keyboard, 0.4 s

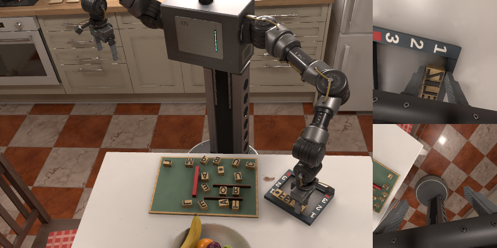R -407 808 1383, 0 100 0, -66 0 75, 110. L 302 1215 864, 0 100 0, -69 0 -72, 41. Camera 1999, -7 66 74, 99 10 0

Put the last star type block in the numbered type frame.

L> a15 r23 w11 q3
